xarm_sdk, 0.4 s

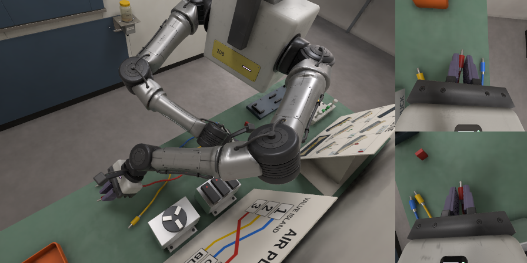R 256 192 56, -66 27 -70, 38 93 0, 13. L 679 29 68, 71 -24 -66, -31 -95 0, 13. Base. Camera 722 325 714, -50 -34 -80, -67 73 11
right.set_servo_cartesian([256.1, 191.9, 56.4, -179.8, -45.7, 157.5])
right.set_gripper_position(115)
left.set_servo_cartesian([679.4, 28.9, 68.4, 179.6, -48.4, -17.9])
left.set_gripper_position(115)
base.move(0.0, 0.0, 0.0)

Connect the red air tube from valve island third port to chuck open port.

right.set_servo_cartesian([260.2, 182.9, 81.1, -179.9, -41.2, 146.1])
right.set_gripper_position(0)
left.set_servo_cartesian([679.6, 30.3, 121.6, 180.0, -42.8, -9.4])
left.set_gripper_position(0)
